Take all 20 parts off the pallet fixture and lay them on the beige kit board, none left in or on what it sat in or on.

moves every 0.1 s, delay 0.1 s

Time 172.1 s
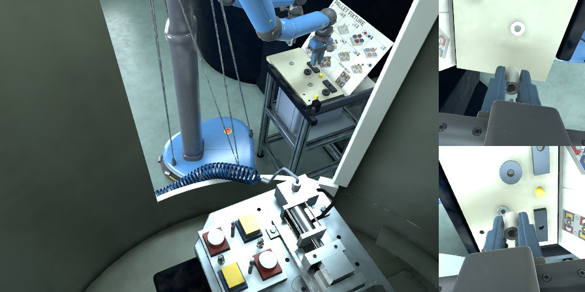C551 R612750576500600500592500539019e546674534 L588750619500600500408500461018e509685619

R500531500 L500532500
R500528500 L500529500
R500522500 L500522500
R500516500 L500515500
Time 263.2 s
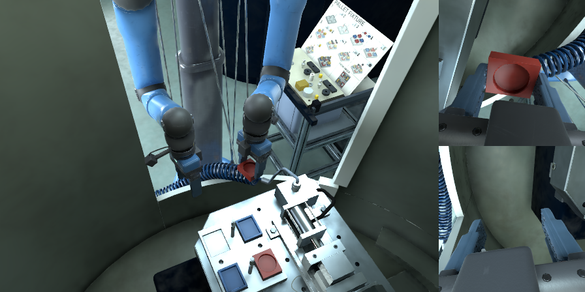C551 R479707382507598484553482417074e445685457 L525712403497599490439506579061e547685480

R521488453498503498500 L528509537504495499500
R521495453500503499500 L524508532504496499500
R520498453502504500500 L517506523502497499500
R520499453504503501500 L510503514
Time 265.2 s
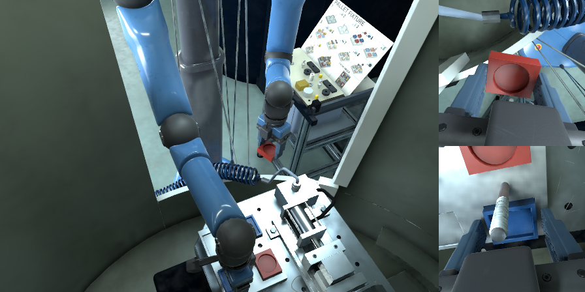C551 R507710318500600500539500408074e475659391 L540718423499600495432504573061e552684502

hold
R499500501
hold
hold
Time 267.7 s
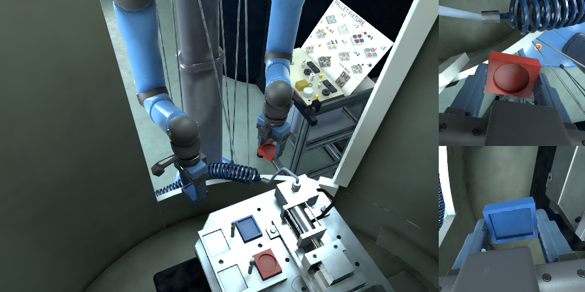C551 R480712384505599490563489424061e445685456 L540717424499600495432504573061e552684502

R490510525505497502500
R494506516503498501500
R498503508
hold
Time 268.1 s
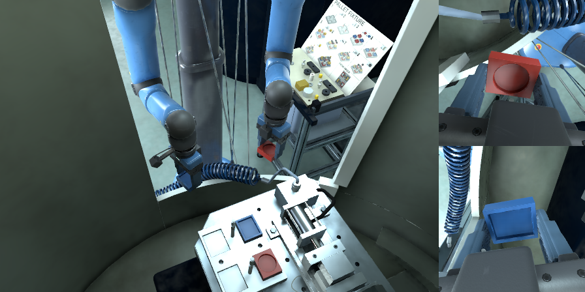C551 R476717396502600497568496427061e440683466 L540717424499600495432504573061e552684502

hold
hold
B495503507
B487507520
R500498502 B477511535
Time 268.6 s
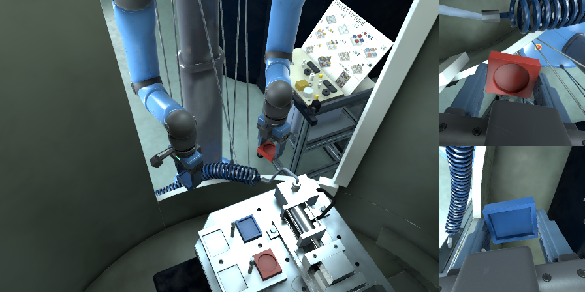C551 R477718397502600497569496427061e440683467 L541718424500600495432503573061e552684503

B469515548
R501497506499500501500 B462518559
B457520566
B455520569
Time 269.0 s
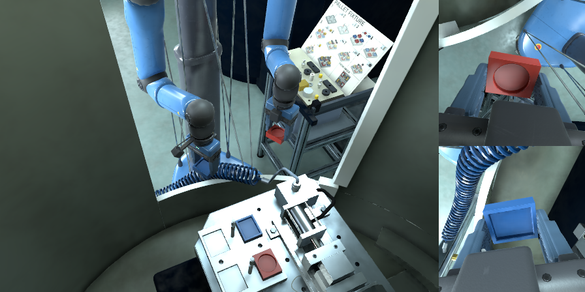C551 R491718410502600497578497438061e445683474 L551718446500600495422503562061e550684526

B456520568
B459519564
B464517556
B472513545
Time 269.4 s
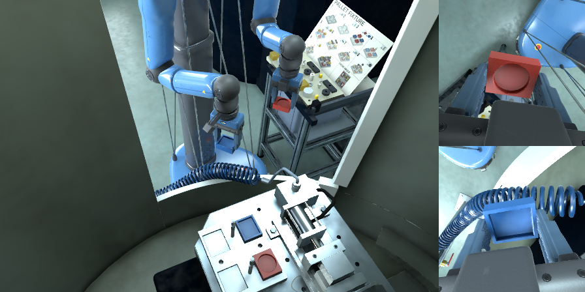C551 R508717434502600497589497455061e450683486 L558717482501600494411504545061e542684559

B480509532
L501500497501500500500 B490505516
B496504508
B496507513
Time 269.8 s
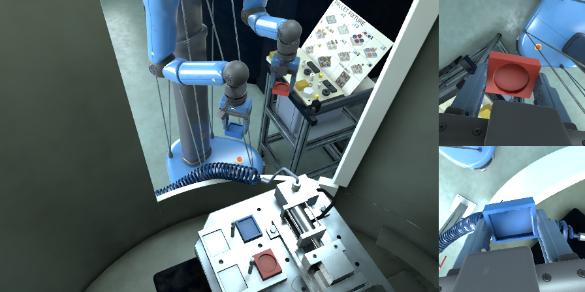C551 R513717446503600497593496465061e450683492 L559717499502600494407504536061e535684573

B490514525
R501498503 B485521537
B480528547
B476532555
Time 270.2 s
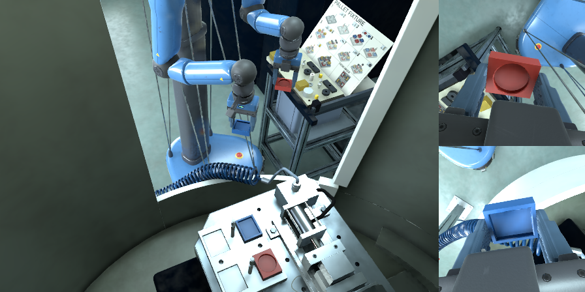C551 R521718453503600499596497472061e455683496 L563718509502600496404503529061e533684583

B473534561
B472534564
B473534563
B475532560
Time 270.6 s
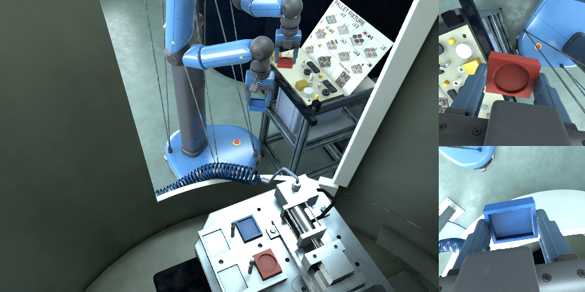C551 R537717481503600498599497490061e463683509 L567718544503600496401503510061e524684610

L499499499 B477529555
B480525547
B485521537
B490514525
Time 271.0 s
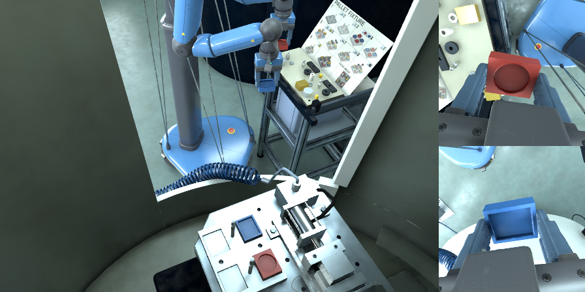C551 R546717507503600499600497507061e469683522 L565718574504600496400503493061e511684631

B495506512
hold
hold
hold
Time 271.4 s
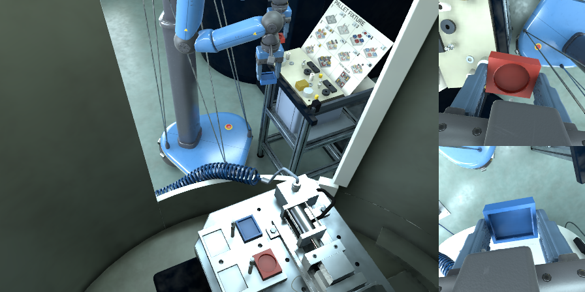C551 R547717514504600499599497512061e470683526 L563717582504600496401503489061e507684637

hold
hold
hold
hold
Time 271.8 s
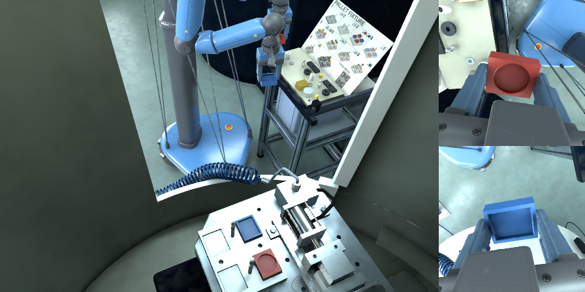C551 R547717513503600499599497512061e470683526 L564718581504600497401503489061e507684637

hold
R502501503 L503501502
R505503510500499500500 L506504508500499500500
R510505520500498500500 L511508517500497500500
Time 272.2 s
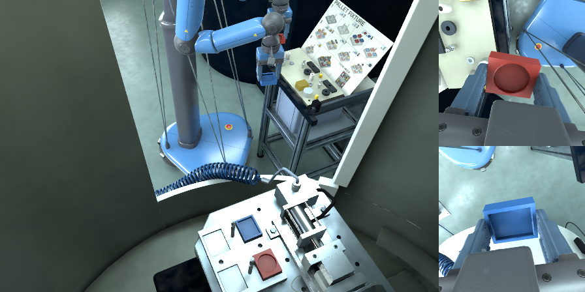C551 R548718515503600499599497512061e470683525 L565718582504600497401503489061e507684637

R514508530500497500500 L517511526501496501500
R518511538500496501500 L522514532501494501500
R521513542501496501500 L526517536501494500500
R523513544501495500500 L527518538501494500500
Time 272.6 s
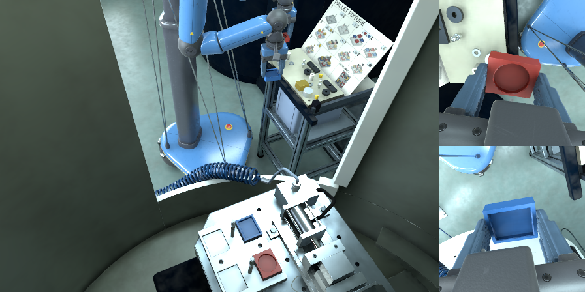C551 R554721527503600498599498516061e475684522 L571723592503600497402502483061e504684635

R522513545501495500500 L528518538501493501500
R522513545501496501500 L528518539501493501500
R522513545501496500500 L528518539502494500500
R522513546501495500500 L528518539502494500500
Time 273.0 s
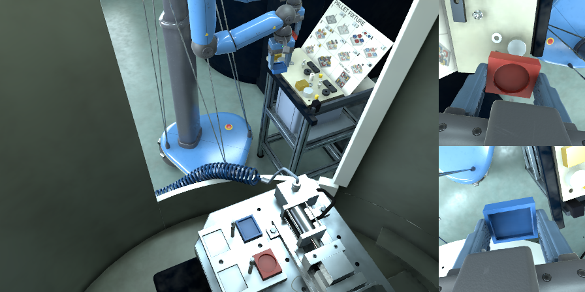C551 R564728546502600499597499523061e488685523 L584731609501600498404500473061e506684629

R522513545500495500500 L526517538501494500500
R523513545500495501500 L524515533501494500500
R523513545501495501500 L520512527501495500500
R522512545501496500500 L514508519501497500500
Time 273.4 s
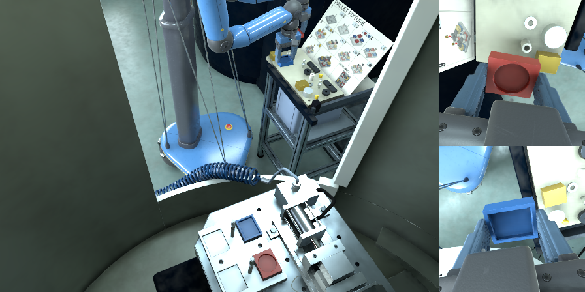C551 R574734567501600499595500530061e502684531 L595739625500600499407500464061e515685627

R522512544501496500500 L508504511
R519511539501496500500 L503501505501499500500
R516508532501497500500
R511505522501498500500 L500499499500500500500
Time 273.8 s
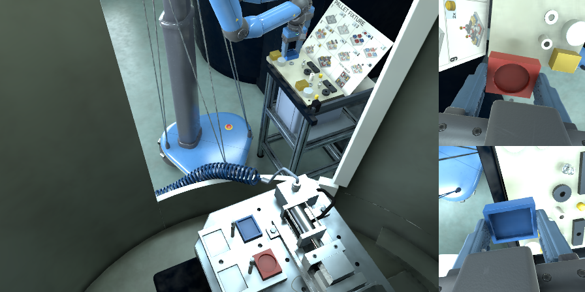C551 R583740586500600499593500536061e516679542 L600742631500600500408500461061e520685627

R507503513500498500500
R503501505500499499500
hold
hold
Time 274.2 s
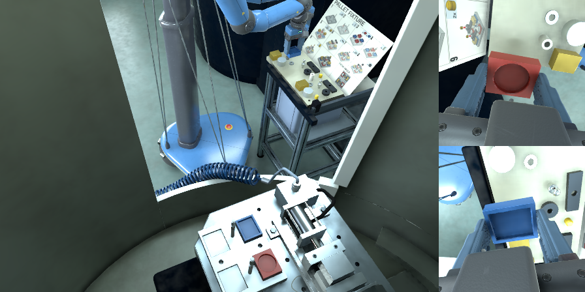C551 R587742593500600500592500539061e521675547 L600742631500600500408500461061e520685627

hold
R500504500 L499503500
R500509500 L499509500
R501517500 L500518500
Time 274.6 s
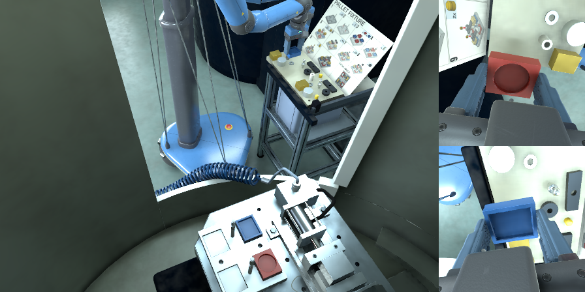C551 R586743592500600500592500539061e521675547 L599743631500600500408500461061e520685627

R501525500 L500525500
R500530500 L500530500
R499532500 L500531501
R500531500501500500500 L500530501
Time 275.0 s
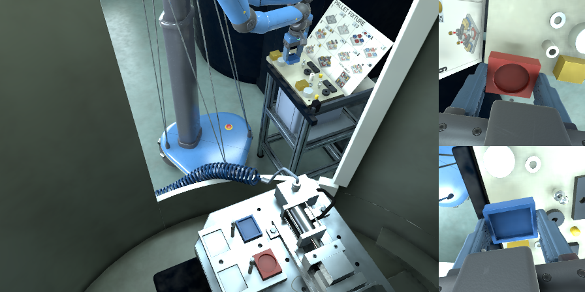C551 R587754592500600500592500539061e523674548 L599754631500600500408500461061e520685627

R500528500 L499528500
R500521500500500500500 L499522499
R499515500 L500515500
R499510500 L500510500
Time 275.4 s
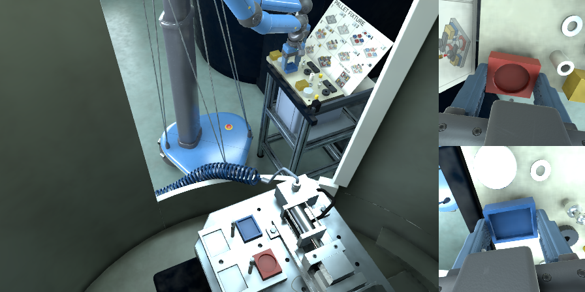C551 R587766592500600500592500539061e529670552 L599766631500600500408500461061e523685627

R500507500 L499506500
L499503500
R499502499
hold
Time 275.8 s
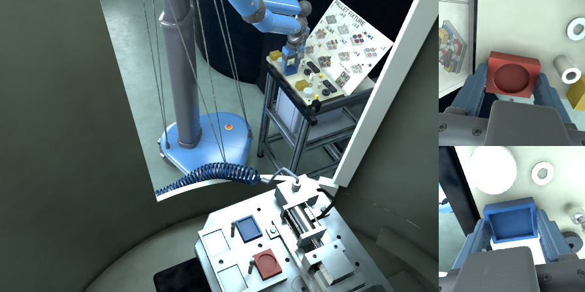C551 R587769593500600500592500539061e532668554 L599769631500600500408500461061e524685627

hold
R499503499500500500514 L500501500500500500514
R499503499500500500513 L500501500500500500512
hold
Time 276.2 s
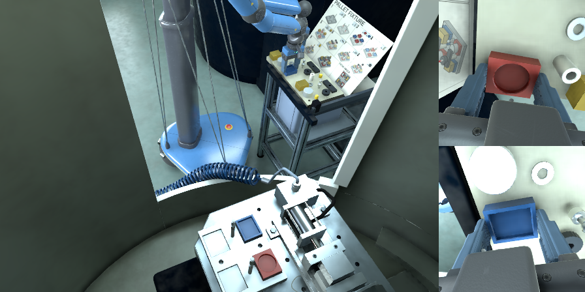C551 R587769593500600500592500539061e532668554 L599769631500600500408500461061e524685627

hold
hold
hold
R500496500 L499497500
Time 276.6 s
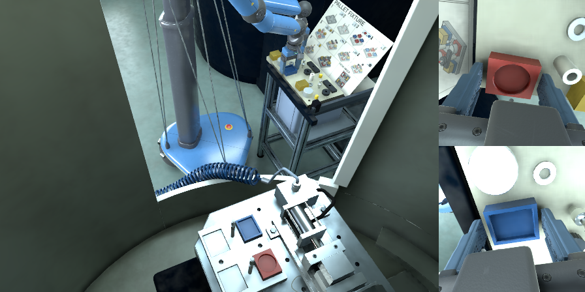C551 R587770592500600500592500539074e532668554 L600770631500600500408500461073e524685627

R499492500 L499492500
R497487495500501500500 L499483499
R493482486500502500500 L499473498
R488480476500503500500 L497468491501502500500
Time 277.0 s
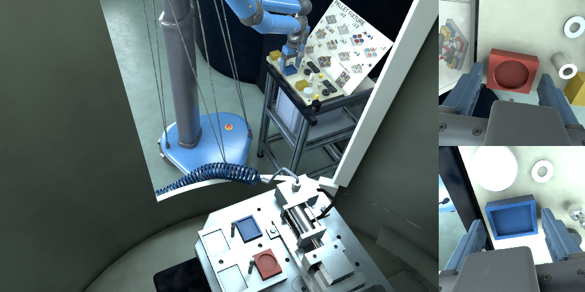C551 R586767592500600500592500538074e528671551 L599766631500600500408500461073e523685627

R483479466500504500500 L492467477500505500500
R480479459500505500500 L488470466500506500500
R479480457500506500500 L486474460500507500500
R479480458500506501500 L486476458500508500500
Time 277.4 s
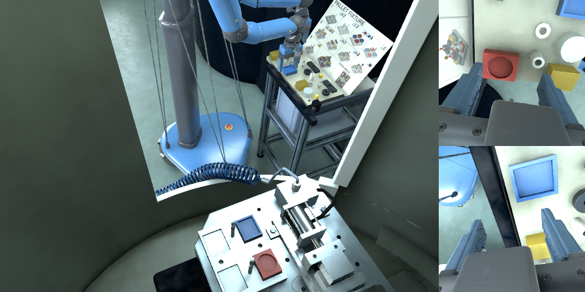C551 R580757578500600500595500533074e512680538 L596752622500600500406501466073e517685627

R480480458500505501500 L485477457499508500500
R480480458499505500500 L485477457499508501500
R480480458499506500500 L485477457500508501500
R479480458499506501500 L486477457499507500500
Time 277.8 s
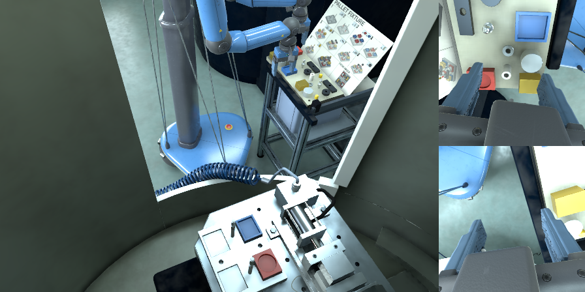C551 R570748559500600501597500524074e497685527 L590741604501600500402501478073e513685628

R479480458499505501500 L486477457499507500500
R480480458500505500500 L485476457499508500500
R480480458500506500500 L485476457499508500500
R480479458499506500500 L486479460500507501500
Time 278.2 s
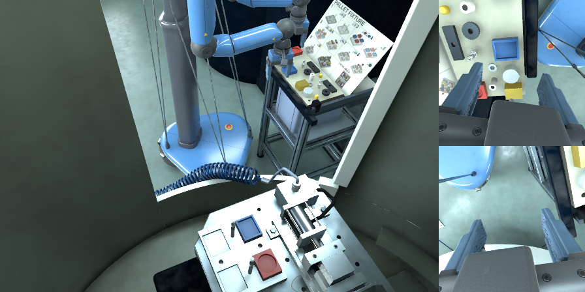C551 R561739541500600501599500516074e484685522 L583730585501600500401501489073e516685628

R480479458499505501500 L489481465500506501500
R480480458499505501500 L492486474499505500500
R480480458499506500500 L494491483499504500500
R480481462499505500500 L497495491
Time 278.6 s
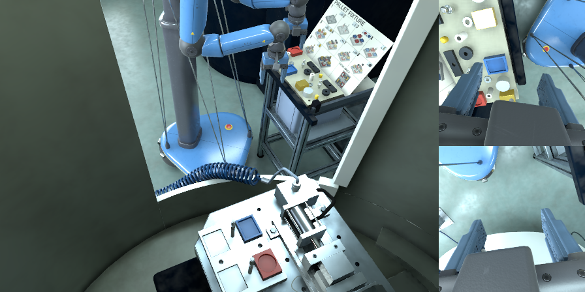C551 R553730522500600501600500508074e474684523 L578722570502600500400502499073e521685623

R483484467499504501500 L499498496
R488488474499503501500
R493492483499502500500
R496496491
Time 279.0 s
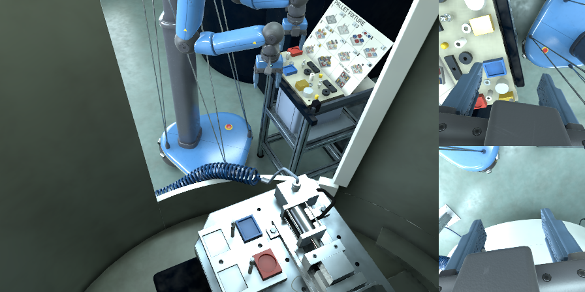C551 R545723508500600501600500501074e470683528 L577721567501600499400501500073e522685622

R498498496
hold
hold
hold
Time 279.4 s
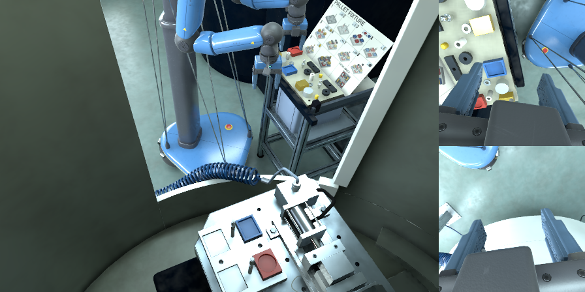C551 R544721506500600500600500500074e470683529 L577721567501600499400501500073e522685622

hold
hold
R501500500
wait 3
B501498498
B505492490
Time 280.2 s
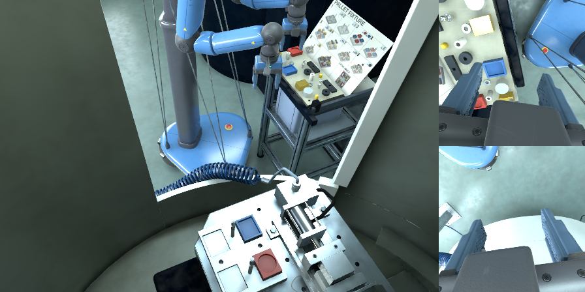C551 R544722506500600500600500500074e471683529 L577721567501600499400501500073e522685622

B510483478
B515474467
R501502495 B519465457
B522457448
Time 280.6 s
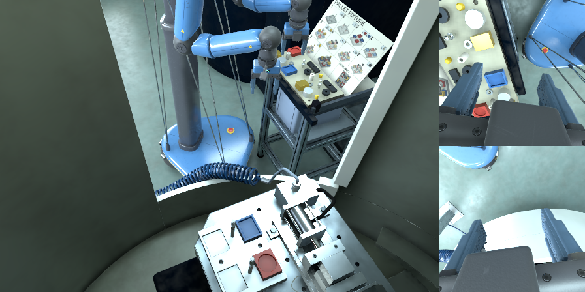C551 R541721495500600499600500494074e469683522 L578721555501600498400501507073e527685612

B525451441
B527448435
B528445431
R499500501500501500500 B529442429
